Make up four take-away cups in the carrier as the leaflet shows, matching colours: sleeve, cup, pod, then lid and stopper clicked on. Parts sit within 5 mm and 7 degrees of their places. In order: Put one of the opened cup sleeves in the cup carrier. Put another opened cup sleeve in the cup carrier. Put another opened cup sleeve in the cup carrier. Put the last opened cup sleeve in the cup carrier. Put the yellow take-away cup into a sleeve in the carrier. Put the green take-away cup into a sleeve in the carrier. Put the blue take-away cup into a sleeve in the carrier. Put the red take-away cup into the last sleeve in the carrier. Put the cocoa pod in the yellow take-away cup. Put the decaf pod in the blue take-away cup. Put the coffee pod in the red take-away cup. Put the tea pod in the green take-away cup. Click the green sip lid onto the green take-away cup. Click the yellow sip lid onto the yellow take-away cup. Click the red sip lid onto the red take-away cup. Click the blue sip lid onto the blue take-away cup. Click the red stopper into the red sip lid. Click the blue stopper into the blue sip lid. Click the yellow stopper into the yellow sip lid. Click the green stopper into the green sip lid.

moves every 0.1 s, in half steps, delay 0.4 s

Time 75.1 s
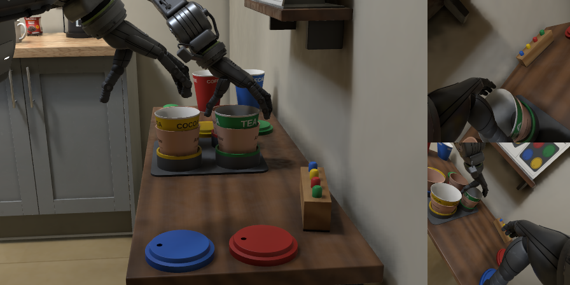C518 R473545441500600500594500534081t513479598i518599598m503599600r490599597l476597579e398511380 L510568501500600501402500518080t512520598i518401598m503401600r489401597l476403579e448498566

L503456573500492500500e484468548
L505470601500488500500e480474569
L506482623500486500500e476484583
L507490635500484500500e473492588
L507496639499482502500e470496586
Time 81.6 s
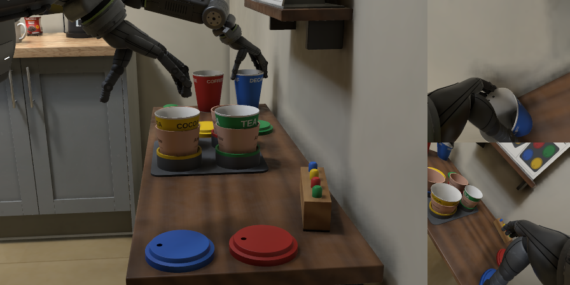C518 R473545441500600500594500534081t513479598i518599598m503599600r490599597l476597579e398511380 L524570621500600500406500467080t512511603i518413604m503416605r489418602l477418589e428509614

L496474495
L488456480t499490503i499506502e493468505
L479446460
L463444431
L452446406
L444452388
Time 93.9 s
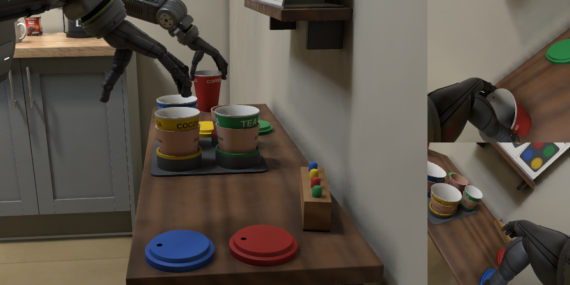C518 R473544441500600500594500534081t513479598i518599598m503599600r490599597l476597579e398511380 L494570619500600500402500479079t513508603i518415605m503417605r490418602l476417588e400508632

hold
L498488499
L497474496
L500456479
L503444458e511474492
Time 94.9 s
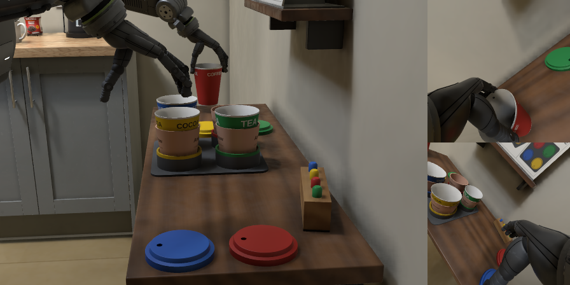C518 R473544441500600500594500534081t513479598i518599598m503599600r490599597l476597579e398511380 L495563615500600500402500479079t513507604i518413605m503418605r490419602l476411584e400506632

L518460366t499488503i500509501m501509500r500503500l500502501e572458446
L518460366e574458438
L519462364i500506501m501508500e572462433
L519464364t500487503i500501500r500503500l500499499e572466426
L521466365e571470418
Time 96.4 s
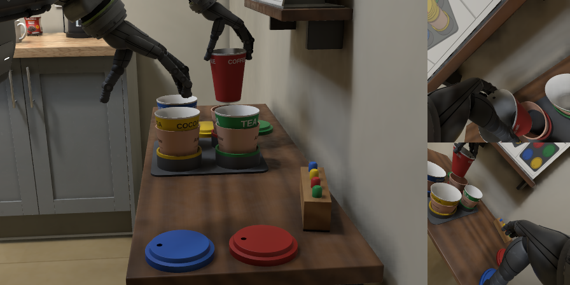C518 R473545441500600500594500534081t513479598i518599598m503599600r490599597l476597579e398511380 L508543534499600501402500479079t513510603i517416606m504419606r489420603l476409584e438487591

hold
hold
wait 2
L497498505
hold
hold
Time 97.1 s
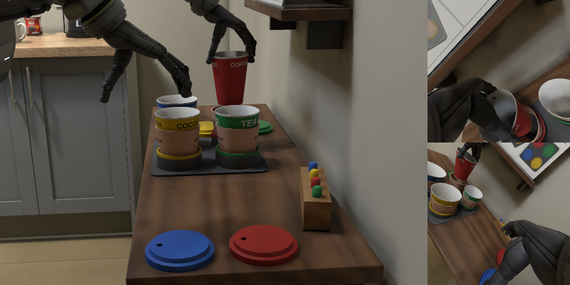C518 R473545441500600500594500534081t513479598i518599598m503599600r490599597l476597579e398511380 L508544531500600500402500479079t513509604i517416606m503419606r489420602l476410584e440488587

L496498503
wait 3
L499510502
L502526501501500503500
L504552500503500504500
L504570500e517532487
L502582501501502503500e516534488
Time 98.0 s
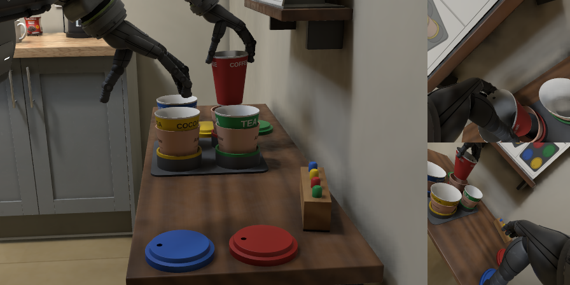C518 R473545441500600500594500534081t513479598i518599598m503599600r490599597l476597579e398511380 L508544531500600500402500479078t513509604i517416606m503419606r489420602l476410584e440488588

L499582502
L497572501500500500500
L497562501
L497546501
L499534502t499491502i500502500m500506500
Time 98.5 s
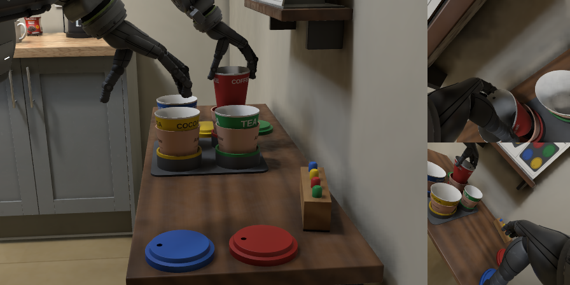C518 R473545441500600500594500534081t513479598i518599598m503599600r490599597l476597579e398511380 L509555531498600501402498479078t513509604i517416606m503419606r489420602l476410584e443493586

L496520503t500497501i500501500m500502500r500501500
Lt500501500i500499500m500499500r500499500
Lt500501500i500498500m500498500r500498500l500498499
Lt500501500i500498500m500498500r500498500l500497498
L499500502t500501499i500499500m500498500r500497500l500497498
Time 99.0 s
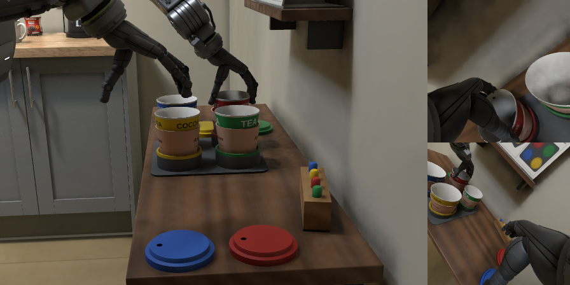C518 R473545441500600500594500534081t513479598i518599598m503599600r490599597l476597579e398511380 L509568531498600502402498479078t513509604i517416606m503419606r489420602l476410584e445499585

Lt500505497i500496498m500493500r500493500l500495496
Lt500510493i500489493m500485495r500484495l499491492
Lt500511492i500487491m500486494r501486495
Lt500505497i501490494r501490495l500496496
Lt499501500i501497498l501500500
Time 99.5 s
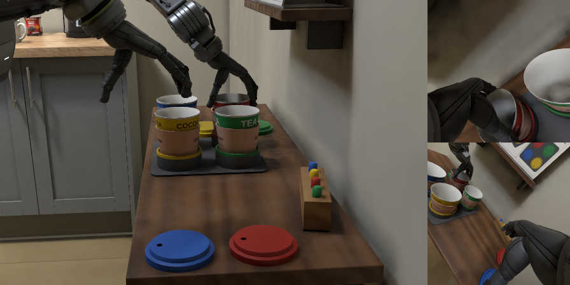C518 R473545441500600500594500534081t513479598i518599598m503599600r490599597l476597579e398511380 L509569531498600502402498479080t513512603i517412605m503416605r489418602l476408582e445500585

Lt500500501r500498499l501502503
Lt500499501i500502501l501503503
Ll500503503
hold
hold
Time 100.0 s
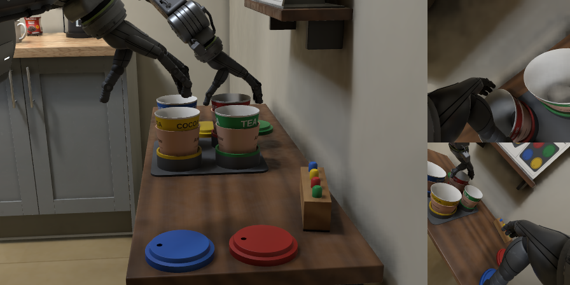C518 R473545441500600500594500534081t513479598i518599598m503599600r490599597l476597579e398511380 L509569531498600502402498479080t513521597i518400597m503401600r490401597l476400575e445500585

L497488501
L497480501
L497472501
L498472503
L498478503
hold
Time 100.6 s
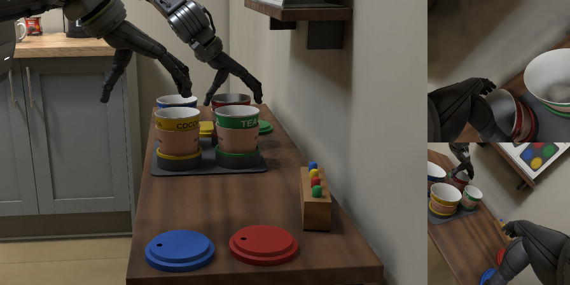C518 R473545441500600500594500534081t513479598i518599598m503599600r490599597l476597579e398511380 L509568531498600502402498479080t513520598i518401598m503401600r490400597l476404579e445500585

hold
hold
hold
Lm500501500
Lt500498501i498503502m500514502r500507502l500501500
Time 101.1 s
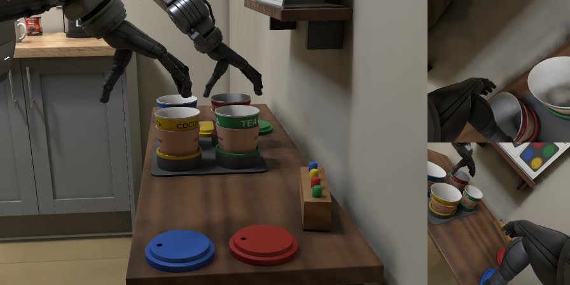C518 R473545441500600500594500534081t513479598i518599598m503599600r490599597l476597579e398511380 L509564531498600502402498479080t513520598i518401598m503401600r490400597l476404579e444498585

Lt500495503i496506504m501544493r500533502l501518509
Lt502493504i496508505m502557474r501561481l504548505
Lt501492504i497507504m502545463r502555463l506560482
Lt499495503m502521473r502532459l505544462
Lm501505488r501509477l503518468
Lm500501494r501501493l501502483
Lm500501496r500500498l500500497
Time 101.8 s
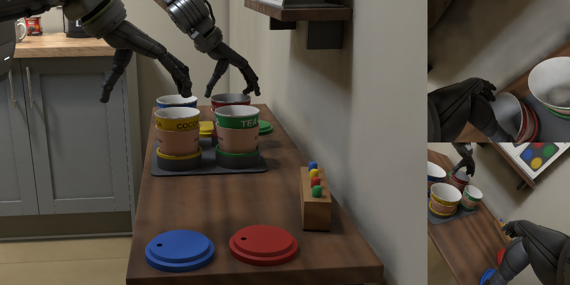C518 R473545441500600500594500534081t513479598i518599598m503599600r490599597l476597579e398511380 L509564531498600502402498479079t513516601i515406602m503442594r490434598l477423589e444498585

L494496506500502500500t500492502i499506502m500501497r500500496l500500497
L489492515t500487502i499511502
L480484532500506500500t500487501i499511501r500500498
L469478551498510499500i500510500e470480557
L454478573498518499500i500503500e454480582
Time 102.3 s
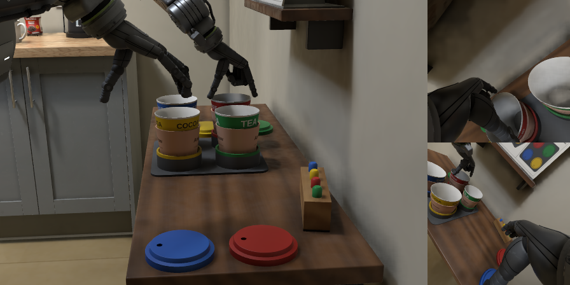C518 R473545441500600500594500534081t513479598i518599598m503599600r490599597l476597579e398511380 L509564531498600502402498479061t512511603i513411604m505463563r492466559l482467552e444498585

L439486592498526499500t500496499e434484605
L426504603500534500500t500493498i500503500m500500499r500500499l500500499
L420524606498540499500t500503499i500501499m500500499r500500499l500499500
L416544604498544499500t500502500i500499500m500499500l500499500
L415554601498546499500i500499500m500500501l500500501
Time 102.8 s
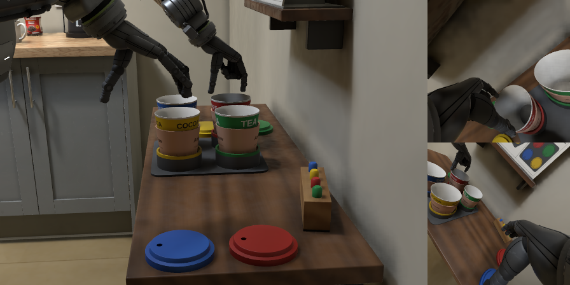C518 R473545441500600500594500534081t513479598i518599598m503599600r490599597l476597579e398511380 L505561538499600501401499485039t513496606i512424605m505464563r492466556l482467550e439495594

L415562599498546499500i500501500r500500501
L415564599498544499500l500501500
L416566595498538499500e380564570
L423562592500532500500e386562555
L434554580500526500500
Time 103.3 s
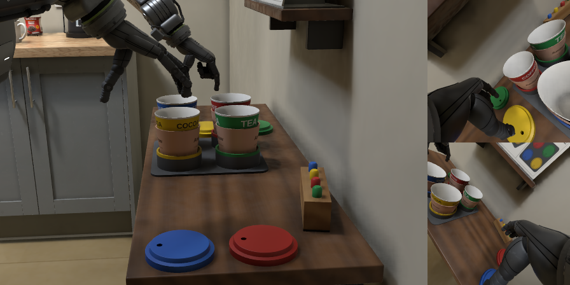C518 R473545441500600500594500534081t513479598i518599598m503599600r490599597l476597579e398511380 L489566560500600501401500513039t512496605i512424605m505463562r492466555l482467550e420499619

L450542561500518500500
L467528539500510500500
L482514520
hold
hold
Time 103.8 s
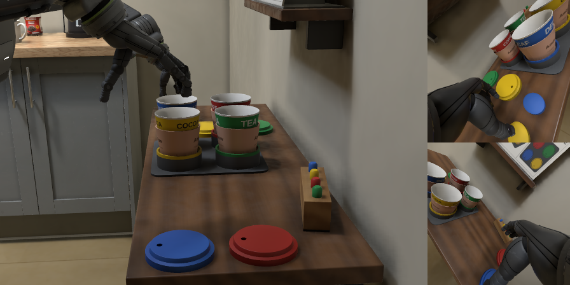C518 R473544441500600500594500534081t513479598i518599598m503599600r490599597l476597579e398511380 L473579580501600500408502539038t513496605i512426605m505463563r492466556l482468550e396511634

hold
hold
hold
L499500497
hold
hold
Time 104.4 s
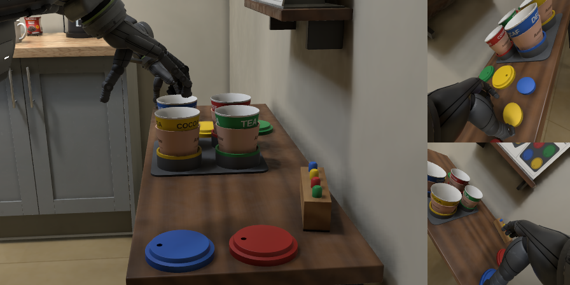C518 R473545441500600500594500534081t513479598i518599598m503599600r490599597l476597579e398511380 L469583585501600499410501543038t513496605i512426605m505463563r492466556l482468550e390513636

L498498499
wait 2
L496508500
L496520500
L496532500499502502500
L496538500
L497536501
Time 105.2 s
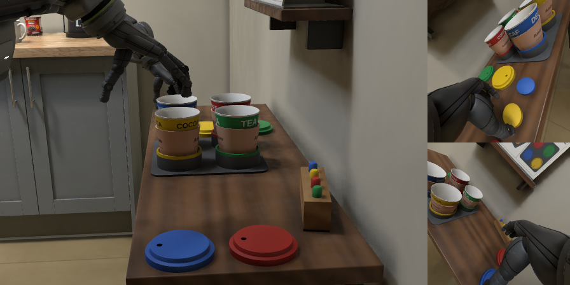C518 R473544441500600500594500534081t513479598i518599598m503599600r490599597l476597579e398511380 L469583584501600500410501543038t513496605i512426605m505463563r492466556l482468550e390513636

L497528501
L498516499
hold
hold
Lt500499500i500503500
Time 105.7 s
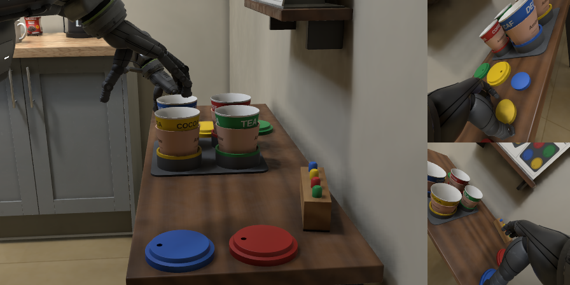C518 R473545441500600500594500534081t513479598i518599598m503599600r490599597l476597579e398511380 L469590584500600499410501544038t513496605i512426605m505463563r492466556l482468550e392515635

Lt500497500i500505500
Li500505500
Lt500497500i500505500
Lt500497500i500505500
Lt500497500i500505500
Lt500497500i500505500
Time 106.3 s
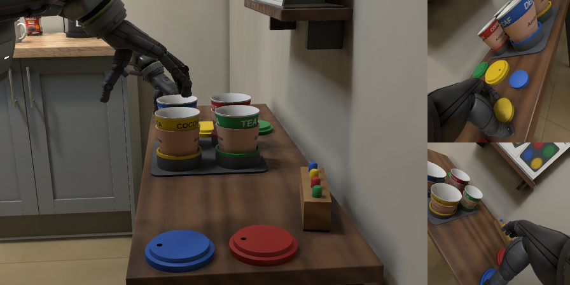C518 R473545441500600500594500534081t513479598i518599598m503599600r490599597l476597579e398511380 L469591584501600499410501544035t513494605i512430605m505463563r492466556l482468550e393515635

Lt500496500i500505500
Lt500499500i500502500m500500499r500500499
Lm500500498l500499499
Lr500500498
hold
Lm500500499l501500499
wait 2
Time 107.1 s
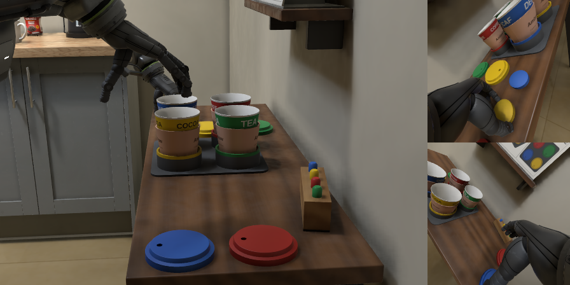C518 R473545441500600500594500534081t513479598i518599598m503599600r490599597l476597579e398511380 L469591584501600499410501544029t512492605i512436605m505463561r492466555l482467549e393515635

L497488501
L499472497
L500450484t500497500
L503434467
L506420441
L508412420
L512408401
L512410392i501502500e574458471
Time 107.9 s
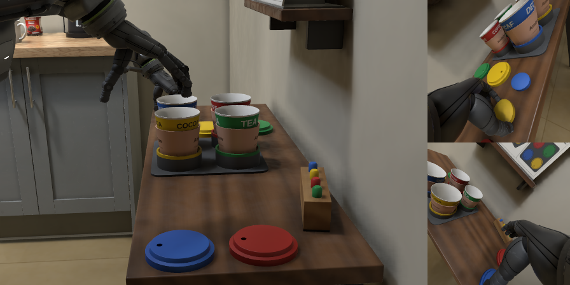C518 R473544441500600500594500534081t513479598i518599598m503599600r490599597l476597579e398511380 L469587584501600499410501544029t512492605i512436605m505463560r492466554l482467549e392514635

L512416385e583452462
L512422381e594450447
L513434374e600450437
L515448368500500500500e605454424
L517466365e606460410
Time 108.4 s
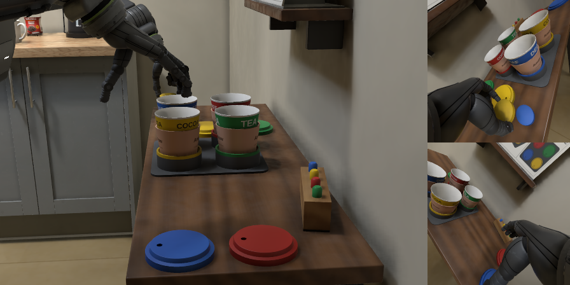C518 R473545441500600500594500534081t513479598i518599598m503599600r490599597l476597579e398511380 L471570567501600499410501544029t512491605i512436605m505463560r492466554l482467549e400509632

L519480361
L518492358
L518500358
L518504363e580496382
L516508374e567500386
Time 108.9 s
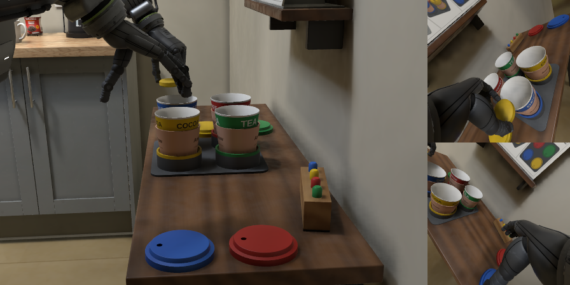C518 R473545441500600500594500534081t513479598i518599598m503599600r490599597l476597579e398511380 L474557541500600500410500544029t512491605i513436606m505463560r492466554l482467549e421499619

L513508399
L508508429
L504504461
L502502485
hold
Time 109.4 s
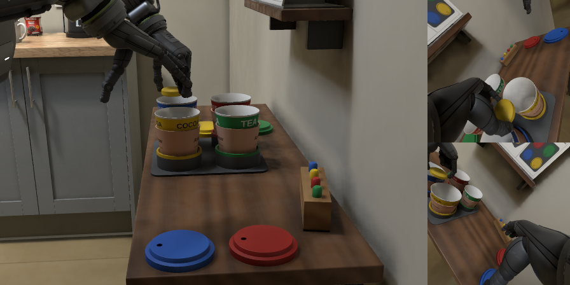C518 R473545441500600500594500534081t513479598i518599598m503599600r490599597l476597579e398511380 L478556511500600500410500544029t512491605i513436606m505463560r492466554l482467549e440496594

hold
Lt501498500
hold
hold
hold
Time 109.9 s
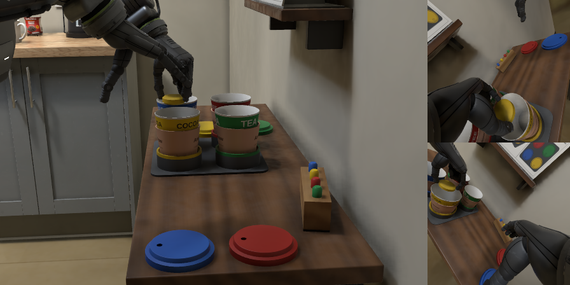C518 R473545441500600500594500534081t513479598i518599598m503599600r490599597l476597579e398511380 L479557501500600500410500544029t512491605i513436606m505463560r492466554l482467549e444497585

L497500505
hold
hold
hold
hold
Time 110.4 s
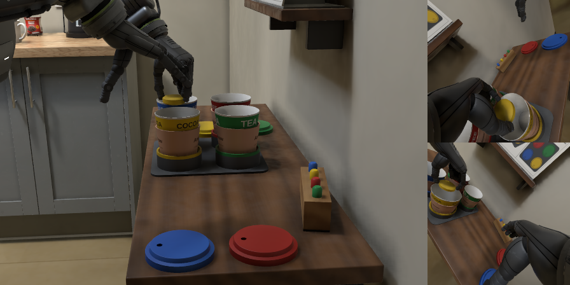C518 R473545441500600500594500534081t513479598i518599598m503599600r490599597l476597579e398511380 L480558501500600500410501544029t513491605i513436606m505463560r492466554l482467549e444497585

L499508502
L502520501501500498500
L502532501
L502536501
L499534502
L499528502i500502500
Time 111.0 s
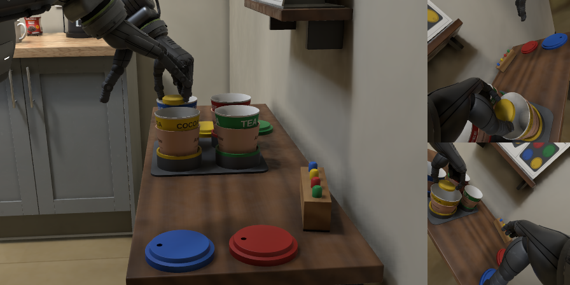C518 R473545441500600500594500534081t513479598i518599598m503599600r490599597l476597579e398511380 L480558502500600500410501544029t513491605i513436606m505463560r492466554l482467549e444497585

L497516501t500499500i500501500
L497508501t500501500i500499500
Lt500502500i500498500
Lt500503500i500498500
Li500498500
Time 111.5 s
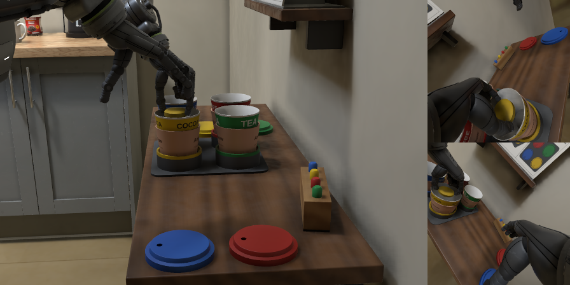C518 R473545441500600500594500534081t513479598i518599598m503599600r490599597l476597579e398511380 L480565502501600500410501544029t513491605i513436606m505463560r492466554l482467549e445502585

Lt500501500i500496500
hold
hold
hold
L498486503
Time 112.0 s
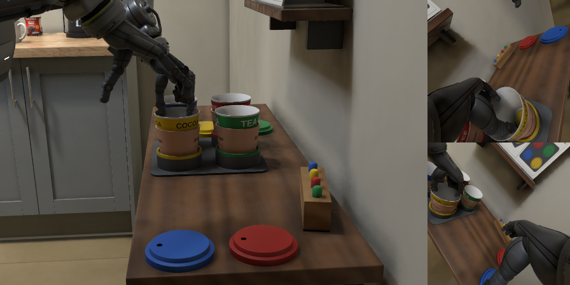C518 R473545441500600500594500534081t513479598i518599598m503599600r490599597l476597579e398511380 L480566502501600500410501544032t513493605i513433606m505463560r492466554l482467549e445502584

L497472505e494478506
L497456514e489472515
L495448529498502499500m500500501r500500501l500500501e481466530
L491452561500506500500t500499500
L486462593500510500500t500502500i500496500m500500502
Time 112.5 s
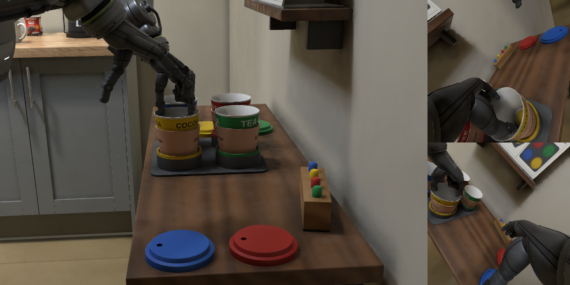C518 R473545441500600500594500534081t513479598i518599598m503599600r490599597l476597579e398511380 L480565502501600500410501544034t513493605i513430606m505463560r492466554l482467549e445502585

L484478622500512500500r500500501
L482490637500514500500e422502619
L481500643500514500500
L480508645502514501500
L479522644501516503500
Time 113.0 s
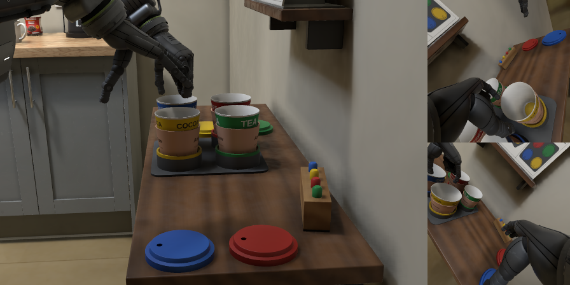C518 R473545441500600500594500534081t513479598i518599598m503599600r490599597l476597579e398511380 L479556512502600500412502547035t513494605i513428606m505464562r492466555l482467549e440496594

L477536639501516503500
L475562626500516500500l500500501e408544570
L471584608500514500500
L471600589500512500500
L471604571502510501500
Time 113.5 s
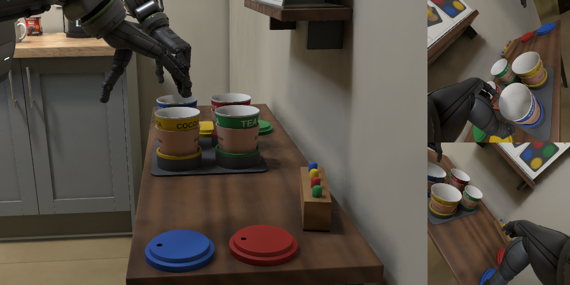C518 R473545441500600500594500534081t513479598i518599598m503599600r490599597l476597579e398511380 L476557539502600499416502555037t513495605i513426606m505463562r492466555l482467549e422499618

L477588553
L482566536502504501500
L488536521
L492516509
L496504503
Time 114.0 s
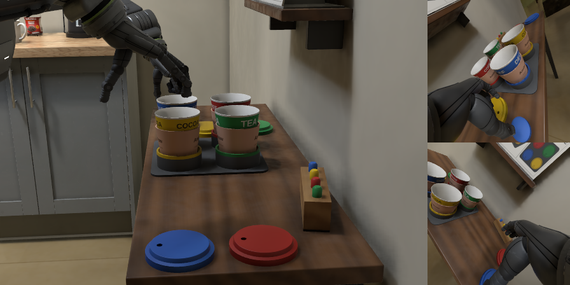C518 R473545441500600500594500534081t513479598i518599598m503599600r490599597l476597579e398511380 L470576563501600499423502564038t513496605i513426606m505463562r492466555l482467550e405509631

hold
hold
hold
hold
hold
L499498497
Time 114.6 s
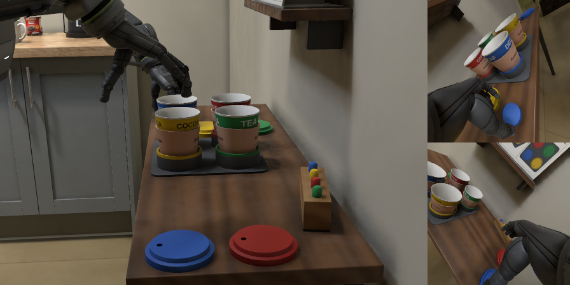C518 R473545441500600500594500534081t513479598i518599598m503599600r490599597l476597579e398511380 L469583566501600500424501565038t513496605i513426606m505463562r492466555l482467550e402513632

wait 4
L496510503
L496522503498502499500
L498534503
L498538503
L497536501
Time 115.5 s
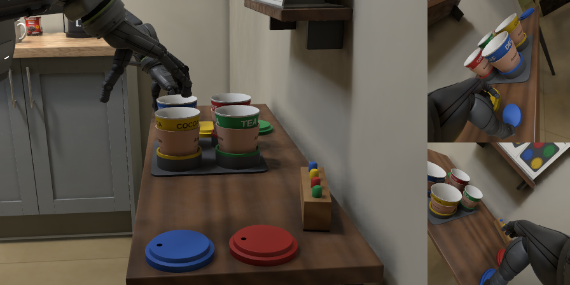C518 R473545441500600500594500534081t513479598i518599598m503599600r490599597l476597579e398511380 L469582566501600500424501565038t513496605i513426606m505463562r492466555l482467550e402513632

L497528501e512506495
L498518499
hold
hold
Lt500499500i500502500
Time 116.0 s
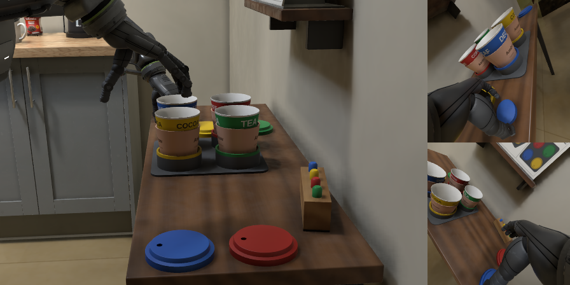C518 R473545441500600500594500534081t513479598i518599598m503599600r490599597l476597579e398511380 L469589566501600499424502565038t513496605i513426606m505463562r492466555l482467550e403515631

L497498501t500497500i500504500
hold
Lt500497500i500504500
Lt500497500i500504500
Li500504500
Lt500497500i500505500
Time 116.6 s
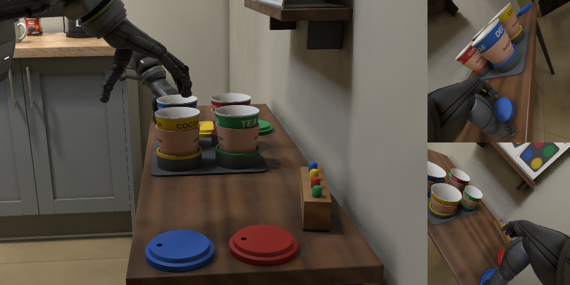C518 R473544441500600500594500534081t513479598i518599598m503599600r490599597l476597579e398511380 L469591566501600499424502565036t513495605i513428606m505463562r492466555l482467550e404515631

Lt500496500i500505500
Li500505500
Lt500499500i500502500m500500499l500500499
Lr500500499
Lm500500498
Lr500500498l500500499
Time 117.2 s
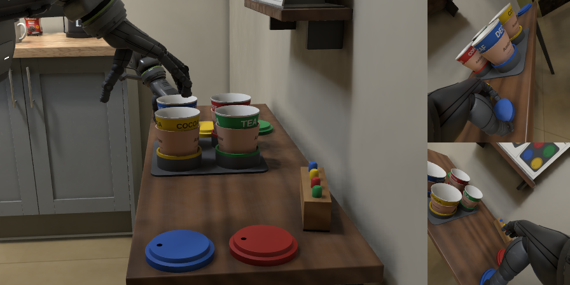C518 R473545441500600500594500534081t513479598i518599598m503599600r490599597l476597579e398511380 L469591566501600499424502565029t513491605i513435606m505463562r492466555l482467550e404515631

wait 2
L498488499
L498474499
L499452493
L502432485
L505412471
L509396459
L513388445e531452481
